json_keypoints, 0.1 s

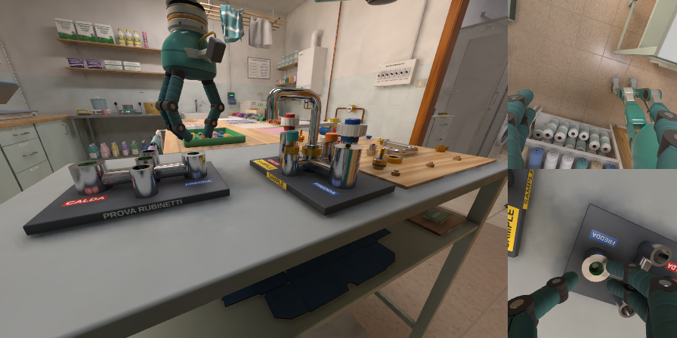R 504 -179 965, 0 4 -100, -19 98 4, 31, tips 0 -25 146, 12 23 147, -12 24 146. L 301 380 1116, 0 0 -100, 0 -100 0, 126, tips 0 75 145, 12 -74 147, -12 -74 147. Base. Head -38 20. Camera 177 -57 1011, 74 -58 -34, -62 -79 0
{"right": {"points": [504.3, -183.4, 1084.9, 509.2, -204.2, 964.1, 499.7, -154.0, 965.9], "thumb": [0.0, -24.8, 145.5], "index": [11.5, 23.4, 146.9], "middle": [-11.5, 23.5, 146.3]}, "left": {"points": [300.6, 380.0, 1236.2, 301.0, 307.2, 1116.0, 301.1, 453.3, 1116.4], "thumb": [0.0, 75.1, 145.4], "index": [11.5, -74.0, 146.6], "middle": [-11.5, -74.0, 146.6]}, "base": [0.0, 0.0, 0.000], "head": [-0.665, 0.349]}

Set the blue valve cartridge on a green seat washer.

{"right": {"points": [489.8, -209.6, 1124.8, 499.0, -229.6, 1004.1, 479.9, -181.8, 1005.7], "thumb": [0.0, -25.4, 145.4], "index": [11.5, 24.0, 146.9], "middle": [-11.5, 23.6, 146.2]}, "left": {"points": [300.4, 379.8, 1236.3, 300.8, 307.1, 1116.1, 300.9, 453.2, 1116.5]}, "base": [-0.1, -0.1, 0.000], "head": [-0.662, 0.348]}
